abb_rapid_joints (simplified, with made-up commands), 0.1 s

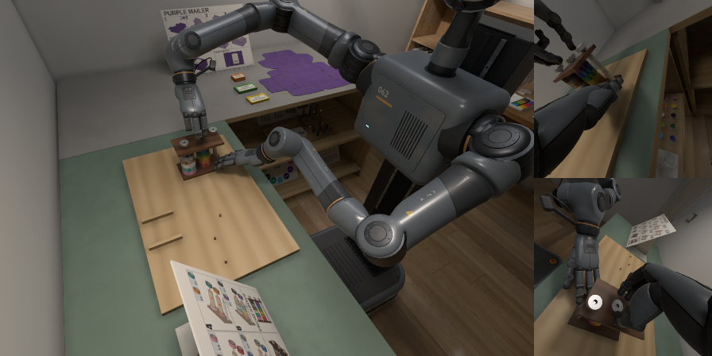R joints 88 86 -88 91 140 -68 -71, 562 -312 154, 1 0 -100, 12 99 0, 31, tips 17 23 124, 26 70 125, 6 70 124, -13 40 66. L joints 58 14 -78 101 25 -65 56, 446 -220 5, 4 -4 -100, -69 72 -6, 28, tips 58 -103 74, 33 -143 96, 6 -153 101, -22 -144 97. Torso joints 574. Base. Camera 707 388 660, -34 -62 -71, -90 44 5
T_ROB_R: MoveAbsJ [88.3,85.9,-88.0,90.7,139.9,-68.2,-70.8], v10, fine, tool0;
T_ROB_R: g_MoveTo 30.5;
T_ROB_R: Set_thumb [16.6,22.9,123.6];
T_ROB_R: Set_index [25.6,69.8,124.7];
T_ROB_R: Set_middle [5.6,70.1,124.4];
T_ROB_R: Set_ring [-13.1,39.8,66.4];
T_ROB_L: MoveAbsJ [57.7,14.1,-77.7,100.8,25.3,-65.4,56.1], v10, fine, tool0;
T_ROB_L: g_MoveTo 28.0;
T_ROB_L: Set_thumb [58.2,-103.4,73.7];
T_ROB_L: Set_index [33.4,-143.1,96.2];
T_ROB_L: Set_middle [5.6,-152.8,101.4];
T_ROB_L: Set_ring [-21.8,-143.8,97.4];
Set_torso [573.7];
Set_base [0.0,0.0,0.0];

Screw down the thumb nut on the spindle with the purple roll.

T_ROB_R: MoveAbsJ [85.9,74.9,-83.1,76.6,140.0,-88.8,-93.3], v600, fine, tool0;
T_ROB_R: g_MoveTo 30.9;
T_ROB_R: Set_thumb [16.5,22.7,123.4];
T_ROB_R: Set_index [26.1,69.8,124.7];
T_ROB_R: Set_middle [5.6,70.5,124.5];
T_ROB_R: Set_ring [-13.3,39.8,66.6];
T_ROB_L: MoveAbsJ [58.4,13.3,-77.5,99.0,29.3,-66.6,54.7], v80, fine, tool0;
T_ROB_L: g_MoveTo 12.9;
T_ROB_L: Set_thumb [58.6,-103.1,73.9];
T_ROB_L: Set_index [33.2,-143.7,95.7];
T_ROB_L: Set_middle [5.6,-135.0,117.3];
T_ROB_L: Set_ring [-22.0,-143.6,97.4];
Set_base [-0.1,0.1,0.0];
